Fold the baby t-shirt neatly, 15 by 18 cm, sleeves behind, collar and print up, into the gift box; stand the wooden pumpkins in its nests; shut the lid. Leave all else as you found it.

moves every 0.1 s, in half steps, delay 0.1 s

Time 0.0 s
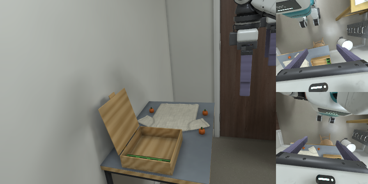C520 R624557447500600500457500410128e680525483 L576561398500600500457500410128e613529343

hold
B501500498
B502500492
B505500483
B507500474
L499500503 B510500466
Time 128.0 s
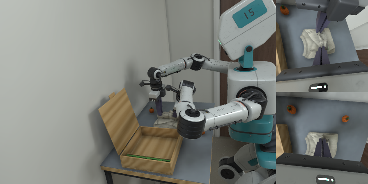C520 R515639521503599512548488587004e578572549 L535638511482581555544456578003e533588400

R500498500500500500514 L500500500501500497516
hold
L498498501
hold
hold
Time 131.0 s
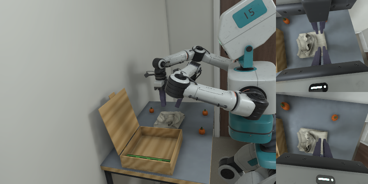C520 R523632535501600502542497591009e586565571 L542631527465590525542491590008e530568442

R508510516498498501500 L504510518493498503500
R507514514498498501500 L504514518494498502500
R507516512498498501503 L506516515495498504503
R506516511498498501503 L505518513495498504503
R504516511498498501503 L502518512496498501503
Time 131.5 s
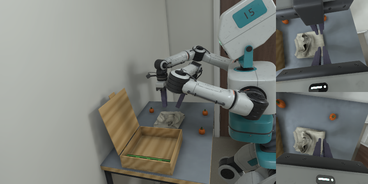C520 R525635538500600501540499592009e589566577 L543634531462591518540498592008e533568452

R502510506498498501496 L501510508498498501496
L501502502500500500500
hold
L500500500
hold
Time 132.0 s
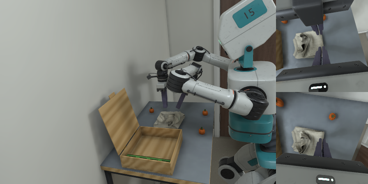C520 R525637540500600500539500592004e590567579 L543636532461591517539499592004e533568455

hold
hold
R499506496502502499500 L498506494
R497514491 L496512489502502499500
R496516489 L495512487
R496514489500502500500 L496512489502500499500
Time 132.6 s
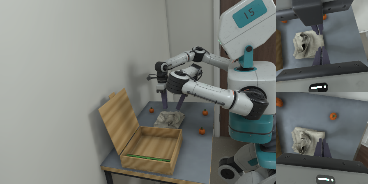C520 R525639538500600501540499592004e589567578 L543638531462591518540499592004e533569454

R496512489502502499500 L495510487504500499500
R493512488 L493508488504502499500
R493508488 L493506488504502499500
R496506489500502500500 L495506487
R495504487 L494504485503500497500
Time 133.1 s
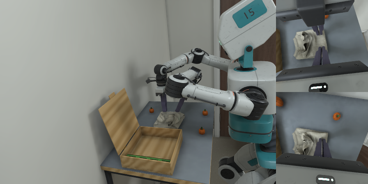C520 R523642535501600502541498591004e586569575 L541640527463590521541495591004e530571448

R493502486 L493502486
R493500486502500499500 L493500486504502499500
R494500485 L495500487504502499500
R494502485503502501500 L494500485506500498500
R493502486 L494502485
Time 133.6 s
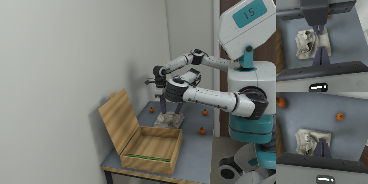C520 R522642531501600503542497591004e584570570 L540641523465590525542491590004e529573441

R493500486 L494502485504500499500
R492500484 L494502485504502499500
R492500484501500502500 L492500484506502498500
R494502485 L493500486
R493500486501502502500 L494500485503500497500
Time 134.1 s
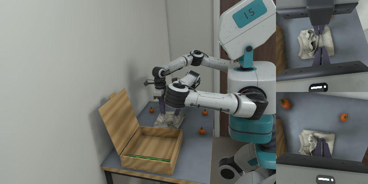C520 R520642527500600504542497591004e582570566 L538641519467590529542487590004e528575433

R493500488 L494502485503500497500
R493500486 L493502486504502499500
R494500485 L493500486504502499500
R493500486500502500500 L494500485504502499500
R493502486 L494500485504502499500
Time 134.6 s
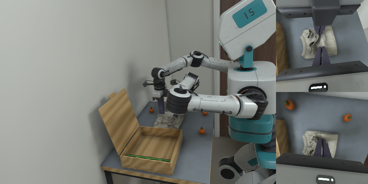C520 R518642523500600504543497590004e581571562 L536641515469589533543483589004e528577425

R493502488501502502500 L494502485504500499500
R495500487 L494502485505500496500
R494500485501502502500 L493500486505502496500e507504467
R493500486 L493500486504502499500
R493500488 L495500487504502499500
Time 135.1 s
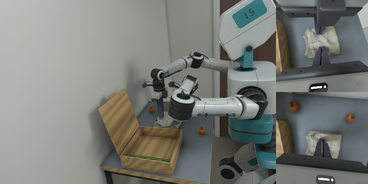C520 R516642519499600504545497589004e580572558 L534641511471588537544478587004e529579416

R495500487500502500500 L495502487
L495500491502500499500
L499500498
R498500501
hold
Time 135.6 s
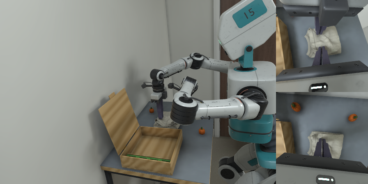C520 R515642517499600504546497589004e579572555 L533641509472588539544476586004e530581411

hold
R498504494501500502500 L498502494500502500500
R493506488 L493506488
R493506486499500503500 L494508485499502498500
R491506488 L495506487
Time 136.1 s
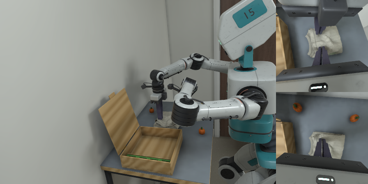C520 R514643515498600505546497589004e579573553 L532642507473588539545476586004e530582409

R492506490499502503500 L496506489
R494508489499502503500 L496508489
R495508491 L494508489500502500500
R493508492498500501500 L495508491
R493508494 L497508493
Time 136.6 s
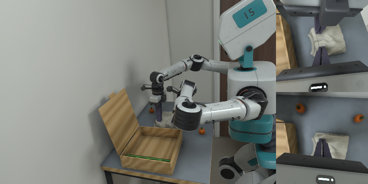C520 R512645513496600503547499588004e578574551 L531644504474588539546476585004e531584405

R496510495499500503500 L498508494499500503500
R496510495499500503500 L498508494497500503500
R494510496498500501500 L498510494496500501500
R494510496498500501500 L499508496496500501500
R497506497 L499506498
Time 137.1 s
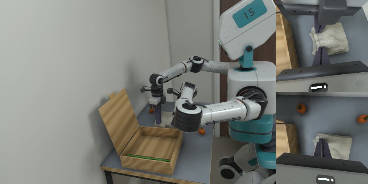C520 R511648511495600502547501588004e577576551 L530647502473589537546478586004e532585404

hold
L499502498
hold
hold
hold
R501494502498500501504 L502494499498498501504
